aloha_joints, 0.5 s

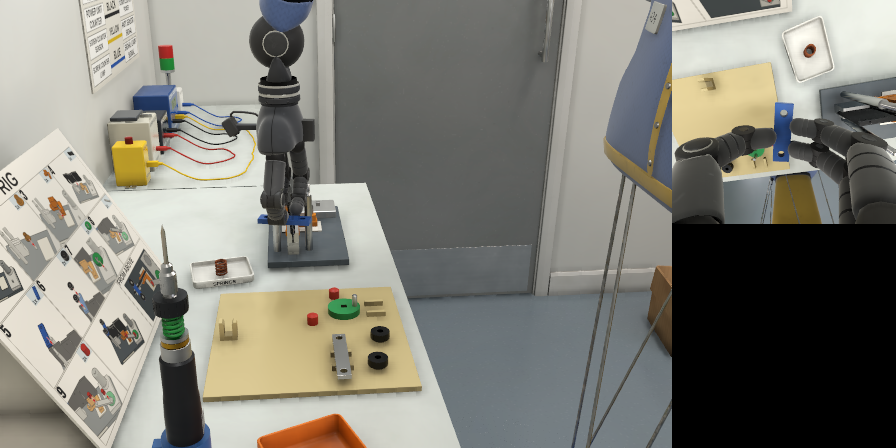R joints 118 14 -129 109 -51 16 -80, 701 -4 129, 0 1 -100, -16 -99 -1, 14, tips 0 -21 159, 15 16 161, -15 16 161. Torso joints 688. Camera 622 989 520, 0 -93 -38, -100 0 -1
[2.054, 0.247, -2.255, 1.906, -0.895, 0.271, -1.393, 0.09, 0.000, -0.021, 0.159, 0.015, 0.016, 0.161, -0.015, 0.016, 0.161, 0.688]

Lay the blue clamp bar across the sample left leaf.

[2.062, 0.476, -2.203, 1.979, -1.042, 0.253, -1.773, 0.00, 0.000, -0.014, 0.156, 0.015, 0.010, 0.159, -0.015, 0.010, 0.158, 0.688]
